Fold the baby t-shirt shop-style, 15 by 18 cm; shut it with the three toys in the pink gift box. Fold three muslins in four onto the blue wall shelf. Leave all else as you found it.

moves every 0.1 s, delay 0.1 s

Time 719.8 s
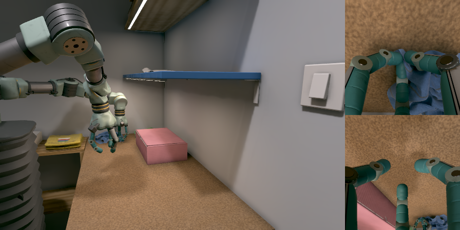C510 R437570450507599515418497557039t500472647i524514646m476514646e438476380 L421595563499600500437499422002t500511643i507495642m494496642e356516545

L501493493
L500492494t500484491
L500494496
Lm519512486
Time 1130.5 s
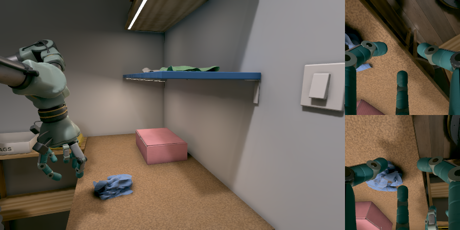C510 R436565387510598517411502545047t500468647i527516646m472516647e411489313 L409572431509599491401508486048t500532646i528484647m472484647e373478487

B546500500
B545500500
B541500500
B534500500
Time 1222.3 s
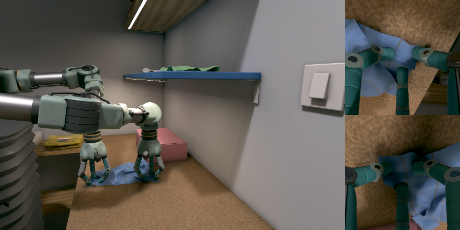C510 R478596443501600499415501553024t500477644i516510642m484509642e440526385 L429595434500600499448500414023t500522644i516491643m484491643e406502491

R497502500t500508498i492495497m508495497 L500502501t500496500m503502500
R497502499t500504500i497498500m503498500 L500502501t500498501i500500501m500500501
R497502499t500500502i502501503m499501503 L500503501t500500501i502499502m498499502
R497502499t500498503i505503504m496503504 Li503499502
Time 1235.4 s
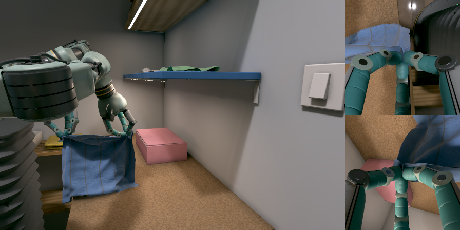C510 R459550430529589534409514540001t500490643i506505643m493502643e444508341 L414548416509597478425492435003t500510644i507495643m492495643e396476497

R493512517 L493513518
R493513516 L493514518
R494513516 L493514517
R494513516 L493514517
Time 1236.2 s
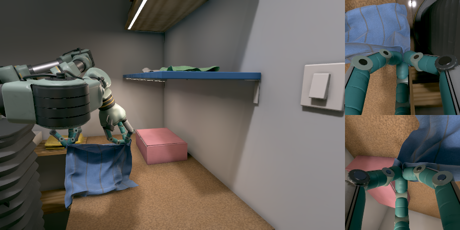C510 R455561442529589534409514540001t500490643i506505643m493502643e446514353 L409559430509597478425492435003t500510644i507495643m492495643e392483509

R494515514 L494516515
R494515514 L494516515
R494515514501500500500 L494516514
R494515515 L494516514
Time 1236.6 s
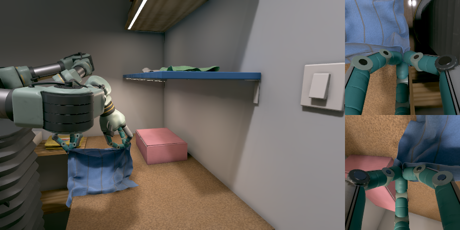C510 R453567448529589534409514540001t500490643i506505643m493502643e445518359 L408566436509597478425492435003t500510644i507495643m492495643e390487514

R494515514 L494516515
R494515515 L494516515
R494514515 L494516515
R494514515 L494515515
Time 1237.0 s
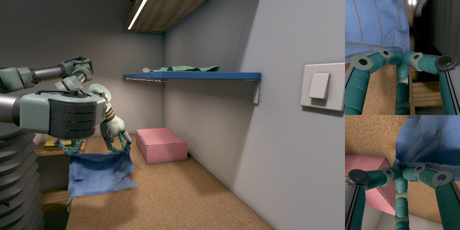C510 R452573454529589535409514540001t500490643i506505643m493502643e444523364 L406572441509597478425492435003t500510644i507495643m492495643e387492519

R494514515 L494515516
R494513515 L493514516
R494513516 L493514516
R494512516 L493512516e488506512
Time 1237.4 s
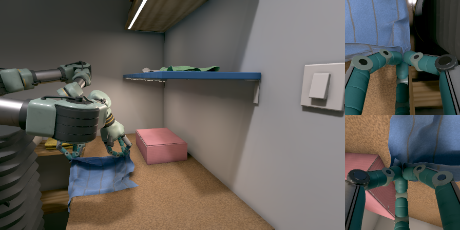C510 R449580461529589535409514540001t500490643i506505643m493502643e443528372 L403579448509597477425492435003t500510644i507495643m492495643e382497526

R493511517 L493512517
R493510518e495501520 L493510518
R493509518e496495520 L493509518
R494507517 L494508517
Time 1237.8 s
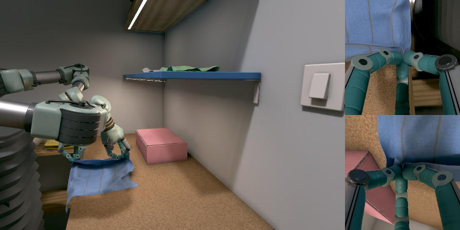C510 R447584467529589534409514540001t500490643i506505643m493502643e441530377 L401584455509597478425492435003t500510644i507495643m492495643e378499530

R494506515 L494507515
R495503511 L496504511
R497501506 L497501507
R498500502
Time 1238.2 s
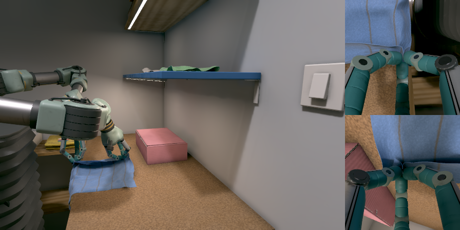C510 R445587473529589534409514540001t500490643i506505643m493502643e440529383 L399587461509597477424492435003t500510644i507495643m492495643e372501534

L499499500
hold
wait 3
R500498498 L500498497
R500498497
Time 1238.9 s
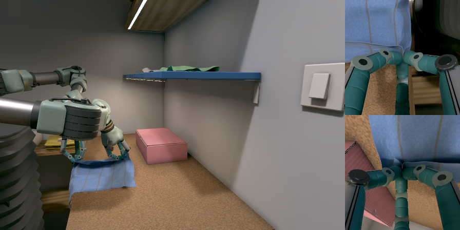C510 R445587474529589535409514540001t500490643i506505643m493502643e439530384 L399587462509597478425492435003t500510644i507495643m492495643e371501535

hold
hold
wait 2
R500497498 L499498497
R500496496 L499497495
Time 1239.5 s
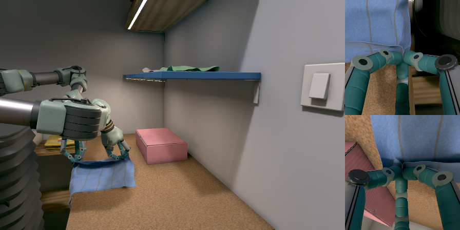C510 R445587474529589535409514540001t500490643i506505643m493502643e439530384 L399587461509597478425492435003t500510644i507495643m492495643e372501534

R502493492 L500494491
R502491489500500499500 L500492488500501500500
R503489486 L501491485
R504489484 L501491483
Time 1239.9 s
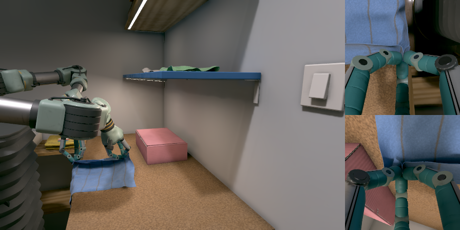C510 R446585472529589535409514540001t500490643i506505643m493502643e440528382 L400585459509597478424492435003t500510644i507495643m492495643e374500533

R504490482 L502491482
R504491482 L503491482
R503492481 L503492482
R504493481 L503493482
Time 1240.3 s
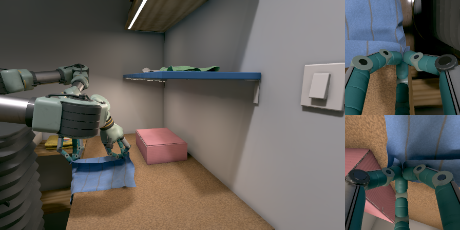C510 R448582465530589535410515540001t500490643i506505643m493502643e442526376 L401582453509597477424492436003t500510644i507495643m492495643e379498529

R503495480 L503495481
R503496480 L503497481
R503497480 L503498481
R503498480 L503498481
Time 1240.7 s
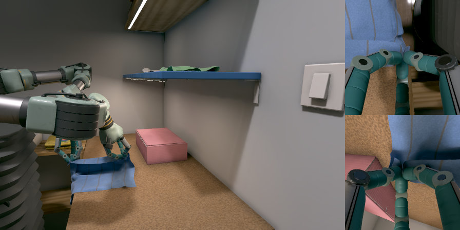C510 R449580458530589535410515540001t500490643i506505643m493502643e444525369 L402581446509597477424492436003t500510644i507495643m492495643e385498523

R503499480 L503498481
R503500480 L502499482
R503502481 L502502482
R503504482 L502505482
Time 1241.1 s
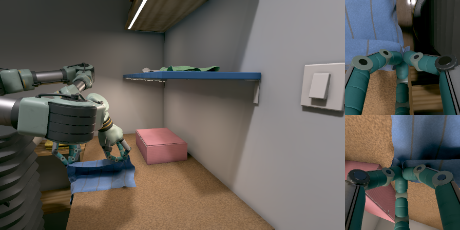C510 R451580451530589535410515540001t500490643i506505643m493502643e444525361 L403580439509597478424492435003t500510644i507495643m492495643e390499517

R502507482 L502507483e513506484
R502508483 L502508484
R502509483 L502509485
R503510484 L501510485
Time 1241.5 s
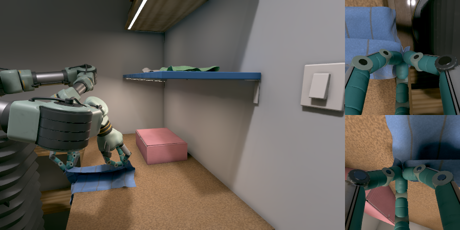C510 R452583444530589535410515540001t500490643i506505643m493502643e444527354 L405583433509597478424492436003t500510644i507495643m492495643e395501511

R503510486 L501510487
R501509489 L501509489
R500506492 L501507492
R500504495 L500504495
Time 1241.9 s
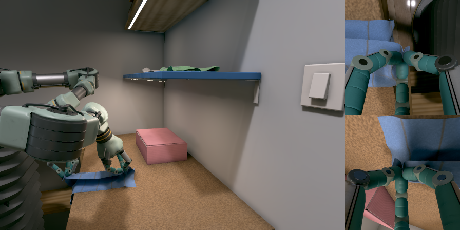C510 R453587439530589535409515540001t500490643i506505643m493502643e443529349 L406587427509597478424492436003t500510644i507495643m492495643e399504506

hold
hold
L499499500
hold
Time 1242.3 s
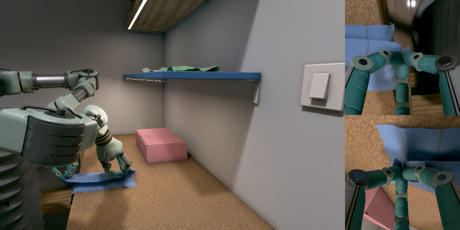C510 R453589437530589535409515540001t500490643i506505643m493502643e443530347 L406588426509597477424492435003t500510644i507495643m492495643e400506504

hold
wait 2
R499498501 L498499501
hold
hold
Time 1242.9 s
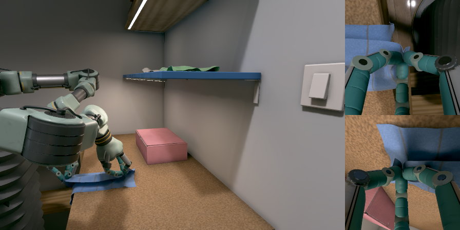C510 R453588437530589535409515540001t500490643i506505643m493502643e443530347 L406589426509597477424492436003t500510644i507495643m492495643e400506505

hold
L499499500
hold
hold
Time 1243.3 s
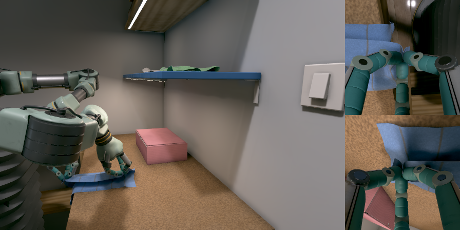C510 R453588438530589535410515540001t500490643i506505643m493502643e443530348 L406589426509597477424492436003t500510644i507495643m492495643e400506505

hold
R500501498 L500501497
R502503495 L502503495
R503504493 L503504493
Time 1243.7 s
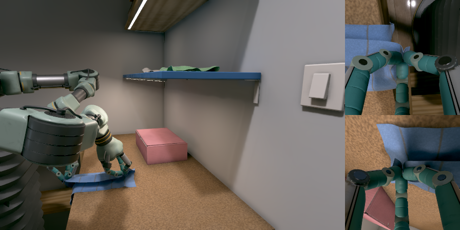C510 R454589437530589535409515540001t500490643i506505643m493502643e443530347 L406589426509597477424492436003t500510644i507495643m492495643e400506505

R503504492e499501494 L503504494
R502505493e499501495 L502505494
R503505494 L502506494
R502506494 L502506494
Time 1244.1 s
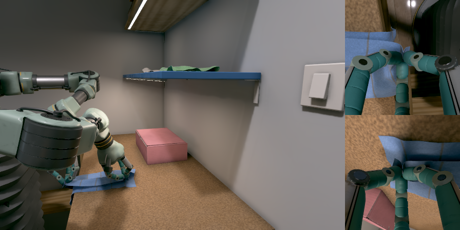C510 R455591434530589535409515540001t500490643i506505643m493502643e442531344 L408592423509597478424492436003t500510644i507495643m492495643e402508501

R502506495 L502505495
R501503497 L501503497
L500501498
hold
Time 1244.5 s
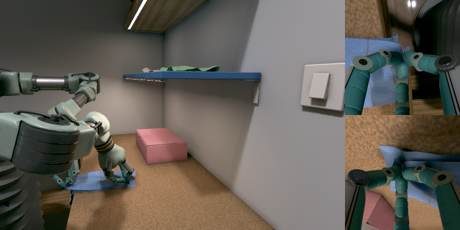C510 R456593433530589535409515540001t500490643i506505643m493502643e442532343 L409593422509597478424492435003t500510644i507495643m492495643e402510500

R499499500
hold
R499499500
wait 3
Rt500511494i485490489m516493489 Lt500488493i484509489m516510489
Rt500501499i497497498m504500498 Lt500498499i497502498m504503498
Rt500493503i507503503m493506503 Lt500507503i507497503m494497503
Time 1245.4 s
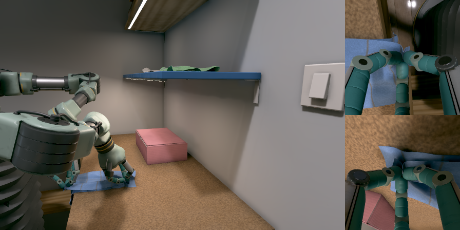C510 R456593433530589535410515540001t500490643i507505643m493502643e442532343 L409593422509597477424492436003t500510644i507495643m492495643e402510500

R499498500t500490504i511505504m490508504 Lt500510503i510495504m491495504
R499497500t500490503i512506504m488509504 L498498500t500510503i511493504m489494504
R499496500t500495501i507503502m493504502 Lt500505501i506496502m494497502
R500496500t500497500i504502500m496502501 L498497500t500503500i504498500m496498500
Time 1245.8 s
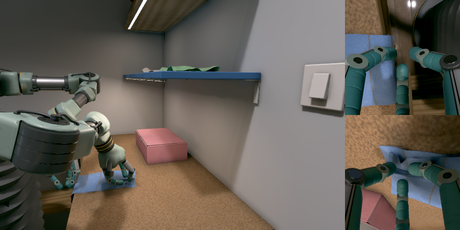C510 R456593433530589535409515540024t500480647i517510647m483510646e442532343 L408593422509597477424492436023t500520647i517490647m483490647e402510500

R500496500t500497500i502501500m498501500 Li502499500
R500495501t500497500i503502500m498501500 L498496500t500503500i503498500m497498500
R499494501t500497500m498501500 L498495500t500503500
R499493501t500497500i503502500m497502500 L498493500t500504500i503498500m497498500
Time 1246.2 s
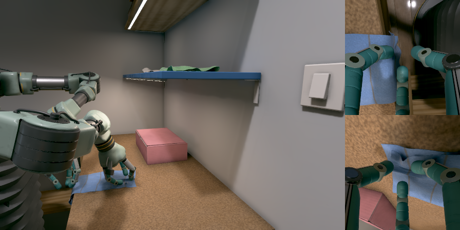C510 R457592433530589535410515540030t500477647i520511647m480511647e442531343 L408592422509597477424492436030t500523647i520489647m480489647e402509500

R499492500 L498492500
R499488500t500497500i503501500m497502500 L497488500t500503500i503499500m497498500
R498485499i502501500 L497484500i503499500
R497481500t500498500i502501500m498501500 L497479500t500502500i502499500m498499500
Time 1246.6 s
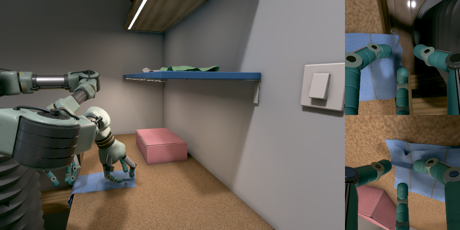C510 R457588433530589535409515540037t500473647i523513647m477513647e442530343 L408589422509597477424492436037t500527647i523487647m477487647e402507500

R497479500t500498500i502501500m498501500 L497477499t500502500i502499500m498499500
R497477500 L497477499
R497478499t500498500i502501500m498501500 L497478499t500502500i502499500m498499500
R496480499 L497480500
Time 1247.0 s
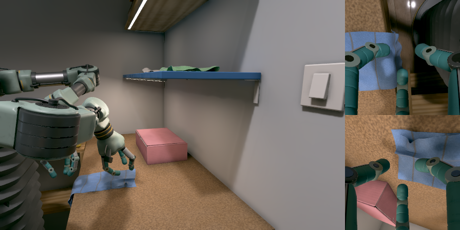C510 R456581433530589535410515540041t500471647i525514647m475514647e443525343 L407581421509597477424492436041t500529647i525486647m475486647e402501500

R496483499 L498483500
R496486500 L498487500
R497490500 L499491500
L499495500
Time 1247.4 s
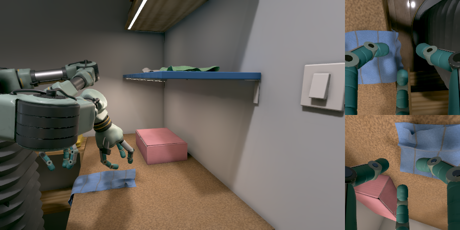C510 R455575432530589535410515540044t500470647i526515647m474515647e444521342 L407575421509597478424492435044t500530647i526485647m474485647e401497501

R499497500
hold
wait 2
B497500500
B488500500
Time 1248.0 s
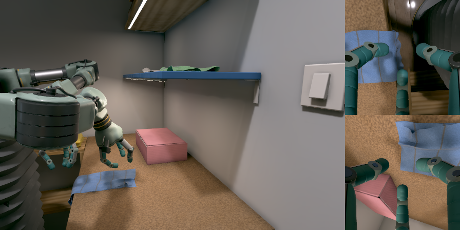C510 R455574432530589535409515540044t500470647i526515647m474515647e444521342 L407575421509597477424492436044t500530647i526485647m474485647e401496501

B475500499
L495497499500500500500 B462499499
B450499499
B442499499
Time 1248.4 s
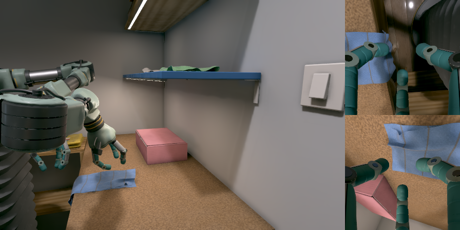C510 R447575429530589534410515540044t500470647i526515647m474515647e435520339 L398575418508597477424491436044t500530647i526485647m474485647e392496498

B439500498
B439500498
B443499498
B450499499
